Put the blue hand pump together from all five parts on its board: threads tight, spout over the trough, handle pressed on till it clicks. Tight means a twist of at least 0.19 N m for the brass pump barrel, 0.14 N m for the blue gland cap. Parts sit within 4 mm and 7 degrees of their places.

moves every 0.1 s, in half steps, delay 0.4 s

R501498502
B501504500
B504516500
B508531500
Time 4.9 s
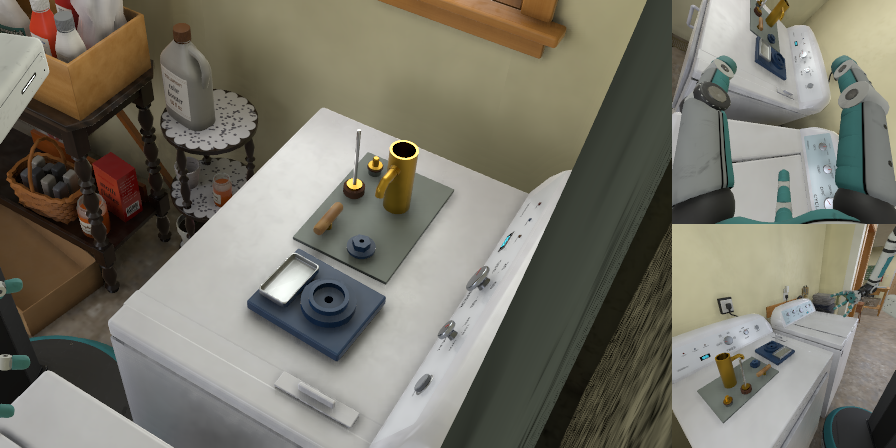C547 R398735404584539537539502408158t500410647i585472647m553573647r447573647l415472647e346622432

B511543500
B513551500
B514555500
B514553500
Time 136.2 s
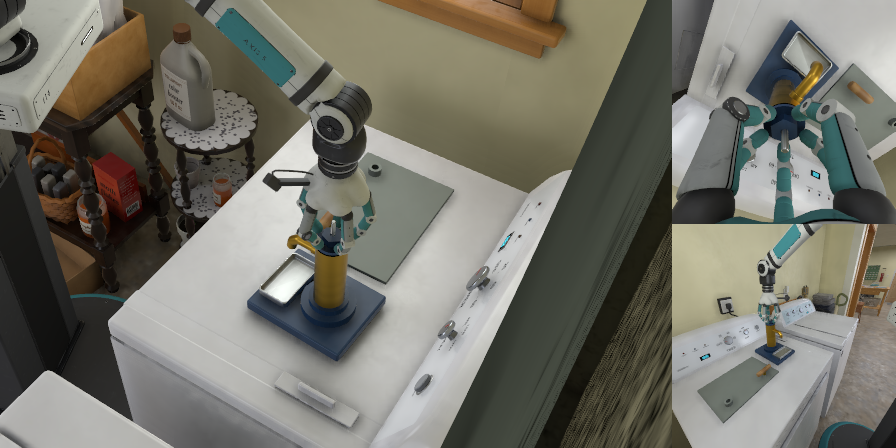C547 R510744468500600500570500571041t500471646i527491646m517523646r483523646l473491646e429630504

R498498501500396500500
R498498501500396500500
R498498501502398499500
R497498499502424499500
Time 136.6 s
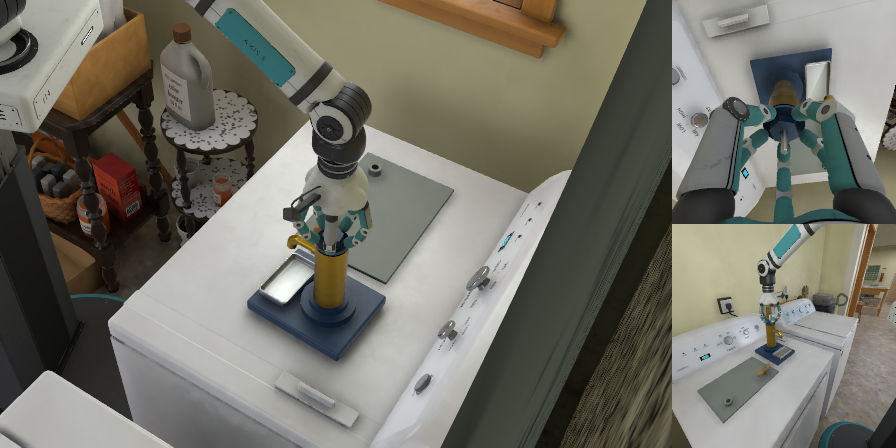C547 R510744468500600500491500600041t500471646i527491646m517523646r483523646l473491646e429630504

R497498499500466500500
hold
hold
Rr500501500
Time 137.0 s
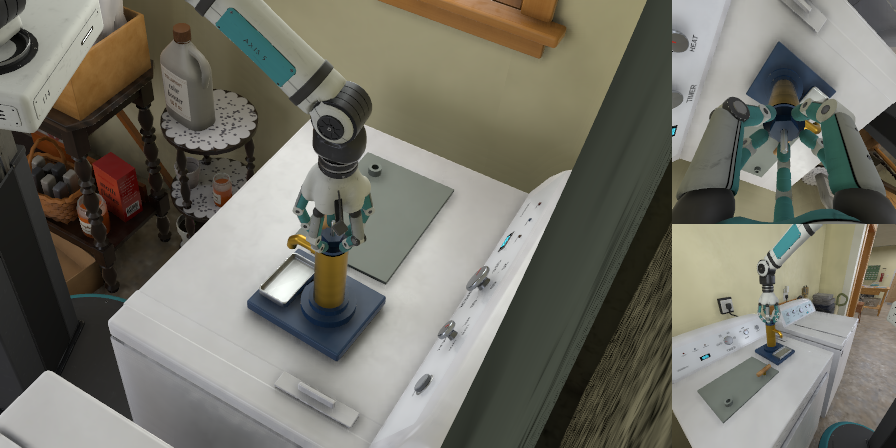C547 R510744468500600500425500566041t500471646i527491646m517523646r483523646l473491646e429630504

Rt500503500i497501500m498497500r502498500l503501500
R496498499499504498500t500504500i496501500m498496500r502497500l504502500
R496498499499506498500m498496500l504502500
R498498501500508500500t500504500i496501500m497496500r502497500l505502500
R498500501500512500500t500504500i496501500r502497500l501500500
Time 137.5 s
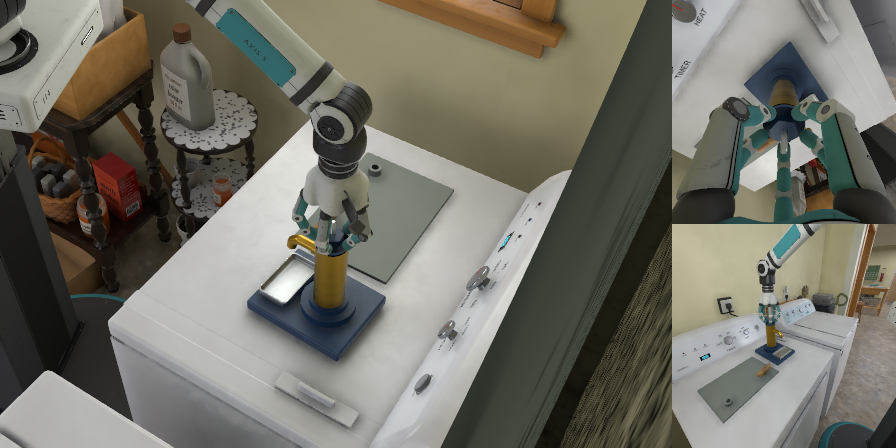C547 R510744468500600500420500560041t500471646i527491646m517523646r483523646l473491646e429630504

R498500501500524500500i497501500r503497500l500500499
R497498499500554500500t500505498i492503496m494493496r505493496l510503495
R497498499500586500500t500511494i484506490m489485490r510485490l520506490
R497498499500600500500t500514491i480507487m486482486r512481486l523507487
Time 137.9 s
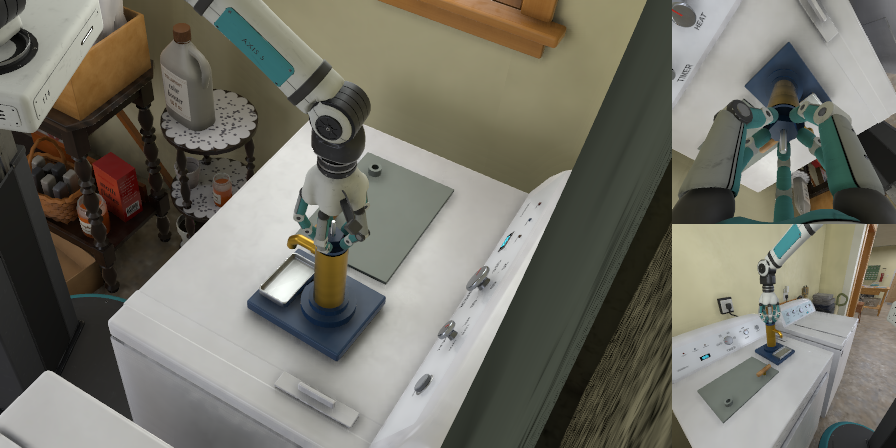C547 R510744468500600500423500564032t500476646i523492646m514519647r485520646l477493647e429630504

R497498499500604500500t500515491i479507486m485481485r513479485l524508486
R497496499500604500500t500517490i476509484m482478482r515476483l527510483
R497496499500604500500t500521487i471510479m480475477r517472478l531512477
R497496499500604500500m480474477
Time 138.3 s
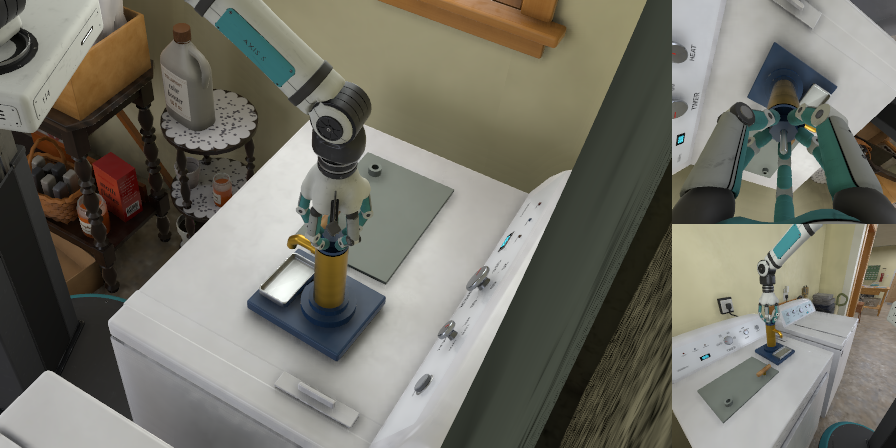C547 R510744468500600500461500592028t500479645i520493645m513517646r487519646l479493646e429630504

R497496499500604500500
R497496499500604500500m480475477r516471478l531512478
R497496499500604500500
R497496499500602500500
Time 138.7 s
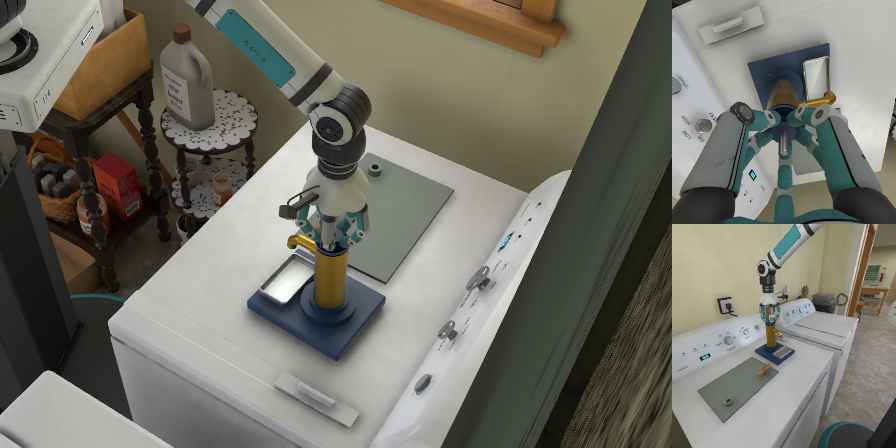C547 R510744468500600500537500593026t500480645i519494645m513516645r488519645l480493645e429630504

R497496499500602500500
R497496499500604500500
R497496499500604500500
R497496499500604500500
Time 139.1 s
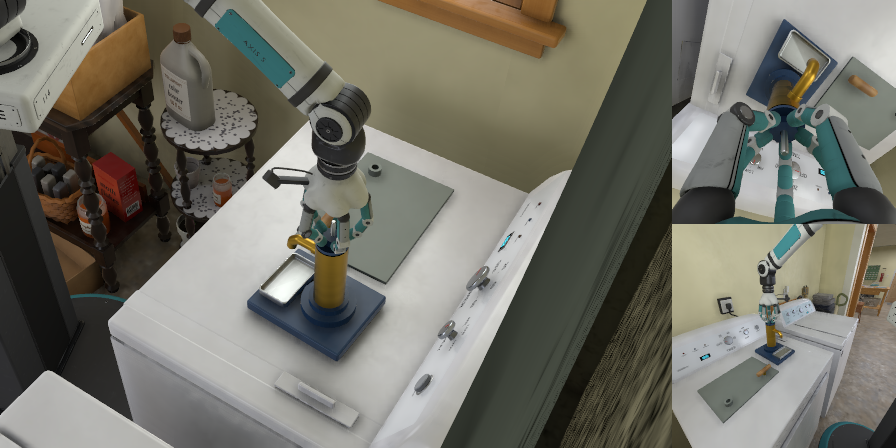C547 R510744468500600500592500540026t500480645i519494645m513516645r488519645l480493645e429630504

R497496499500604500500m479475478r515470478
R497496499500604500500
R497496499500602500500
R497496499500602500500i472511480m479476478l531514478
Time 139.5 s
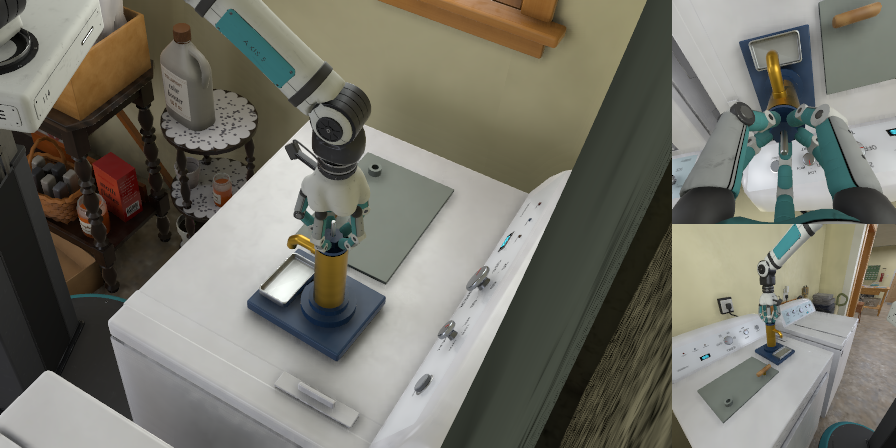C547 R510744468500600500594500465026t500480645i519493645m513516645r488519645l480493645e429630504

R496496499500604500500
R496496499499604498500
R496496499499604498500
R496496499500604500500
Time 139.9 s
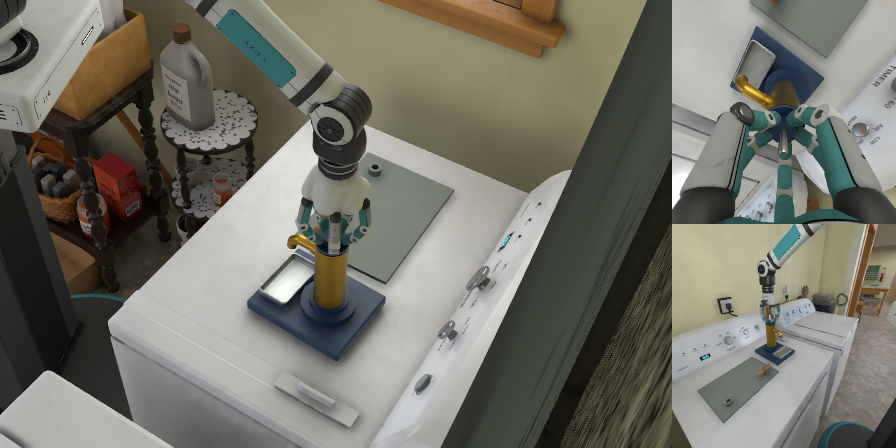C547 R510744468500600500551500414026t500480645i519493644m513516645r488519645l480492645e429630504

R496496499500604500500i473510480m480476478r514470477l530514477
R496496499500604500500
R496496499500604500500
R496496499500602500500
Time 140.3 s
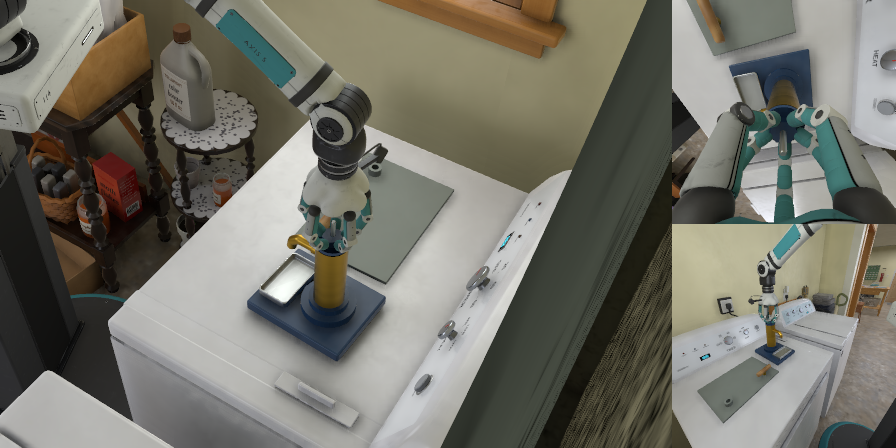C547 R510744468500600500476500403026t500480645i519494645m512516645r488519645l479493645e429630504

R496496501499602498500l531515477
R496496501498604501500
R496496501498578501500
R498496501500534500500
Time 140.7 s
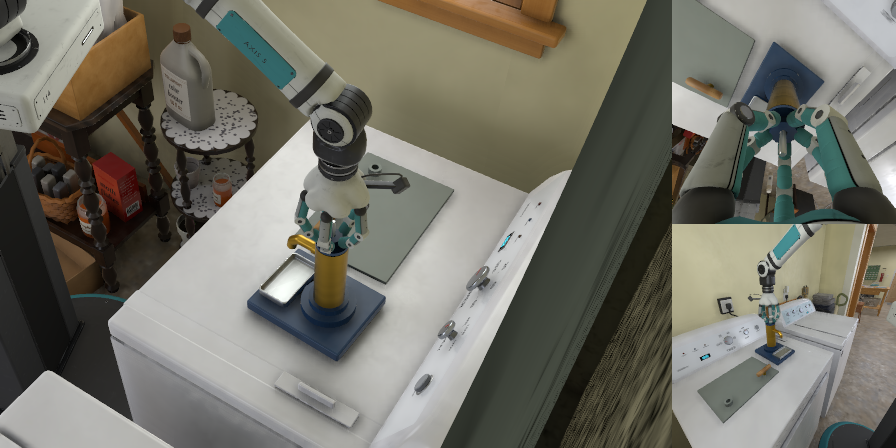C547 R510744468500600500410500457026t500480645i519494644m512516645r487519645l479492645e429631504

Rt500517489i477509484m482478481r512472480l527515480
R498494501500500500500t500513493i482507490m485483487r508476486l522513486
Ri483507490m486484488r510478486l522511486
Rt500506497i491503496m493492495r504489495l511507495
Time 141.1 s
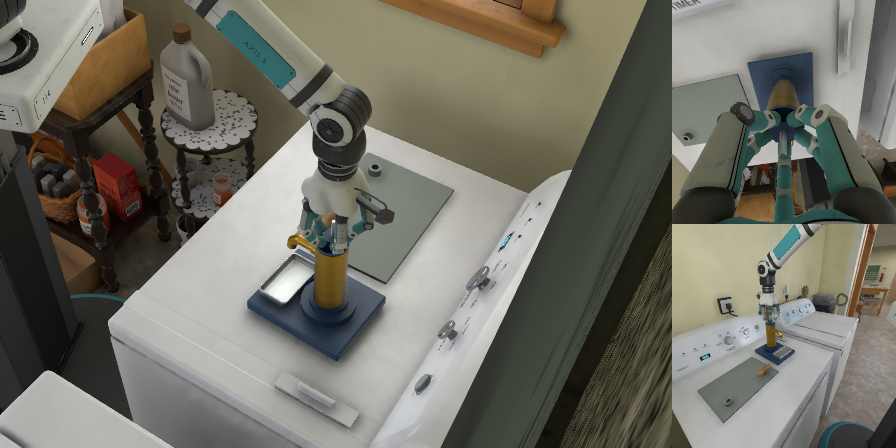C547 R510744468500600500401500515026t500480645i519494644m512516645r487519645l479493645e429630504

R498496501500498500500t500501500i499500500m500499500r501500500l501500500
R496496501500494500500t500500499i500500499m500500499r500500499l500500499
R496496501500492500500t500500499i500500499m500500499r500500499l500500499
R498498501500490500500t500500499i500500499m500500499r500500499l500501499
R498498501500484500500t500499500i501500500m500501500r499501500l499501500
